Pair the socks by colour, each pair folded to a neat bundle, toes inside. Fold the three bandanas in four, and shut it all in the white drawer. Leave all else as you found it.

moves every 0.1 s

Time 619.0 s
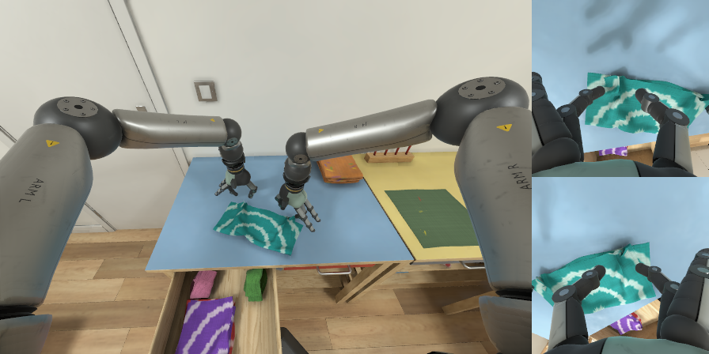C544 R516640347501600508578504438044t500469645i523602630m500530647r477603629e574530313 L469640369506600507598495482044t500532645i523397629m500469646r477397629e419537313

R498504501500514504500 L505504500497486498500
R499505501500513503500 L504504499498487498500
R499505501501513503500 L503505499498487498500
R499505500501513504500 L502505500497487497500
R499506500500513504500 L502505500497487498500
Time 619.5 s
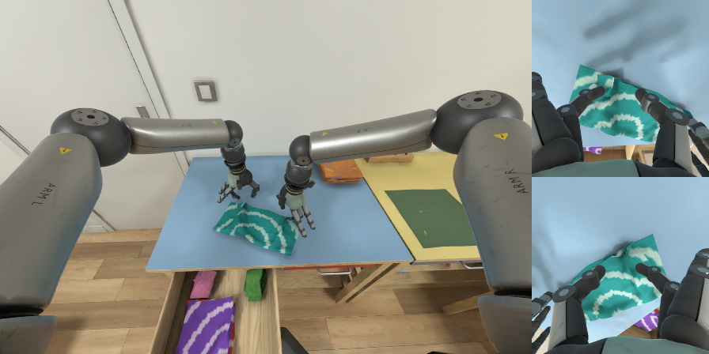C544 R515643348496600509559510420044t500469645i523602630m500530647r477603629e577535313 L472643369510599503599490508044t500532645i523397629m500469646r477397629e419542314

R500508500500509502500 L501507499499491499500
R500510501500505501500 L501509499500495499500
R499512501 L501513499
R499514500 L501515499
R500513500 L501514499500500500500
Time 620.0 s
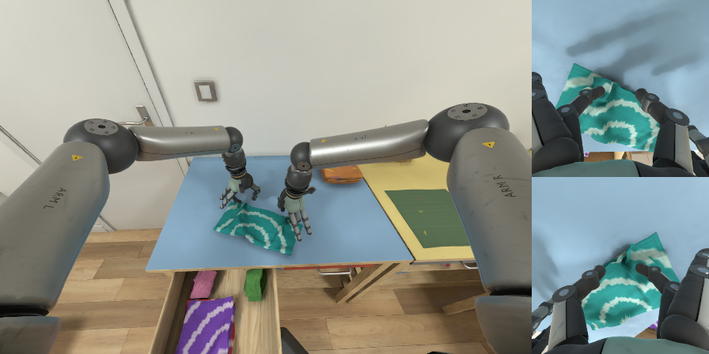C544 R515650349495599509551511415044t500469645i523602630m500530647r477603629e577540314 L472650370511599503598489518044t500532645i523397629m500469646r477397629e420547315

R500510499 L500510499
R500505499
R500501499 L499500499
hold
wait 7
R500500499 L499500498
